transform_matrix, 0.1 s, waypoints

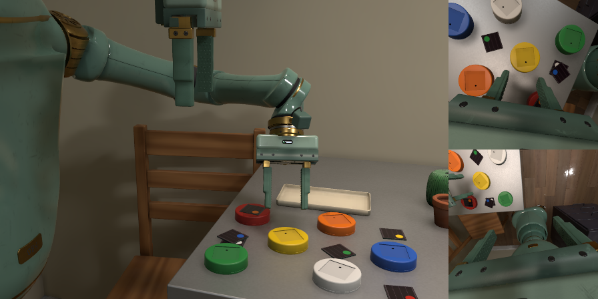R 412 -1 287, 0 0 -100, 0 -100 0, 110. L 529 208 57, 4 -45 -89, -100 -8 0, 54. Camera 528 -531 357, -14 95 -27, 99 15 0
right matrix: 1.000 0.001 -0.001 0.412 0.001 -1.000 -0.001 -0.001 -0.001 0.001 -1.000 0.287; gripper: 0.110
left matrix: 0.069 -0.997 0.035 0.529 -0.890 -0.077 -0.450 0.208 0.451 -0.001 -0.893 0.057; gripper: 0.054

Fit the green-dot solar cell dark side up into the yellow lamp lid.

right matrix: 1.000 0.001 -0.001 0.412 0.001 -1.000 0.000 -0.001 -0.001 0.000 -1.000 0.286
left matrix: 0.249 -0.959 0.137 0.564 -0.846 -0.284 -0.452 0.181 0.472 -0.004 -0.882 0.056
